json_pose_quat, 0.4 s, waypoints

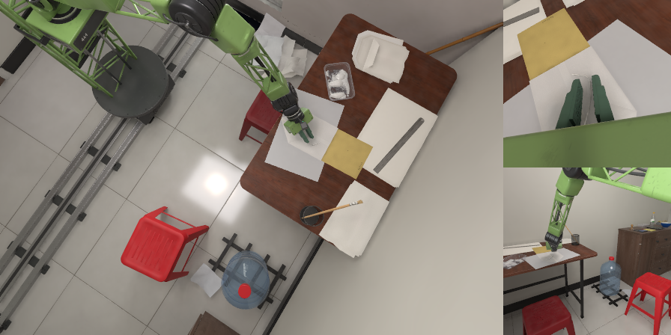R 1179 32 784, 73 -25 -64, -32 -95 0, 18. Base. Camera 1108 -342 1992, -8 12 -99, 88 48 -1
{"arm": {"position": [1.179, 0.032, 0.784], "rotation": [0.068, 0.894, -0.147, 0.418], "gripper": 0.018}, "base": [0.000, 0.000, 0.000]}

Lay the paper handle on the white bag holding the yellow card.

{"arm": {"position": [1.134, 0.048, 0.860], "rotation": [0.070, 0.894, -0.146, 0.417], "gripper": 0.066}}
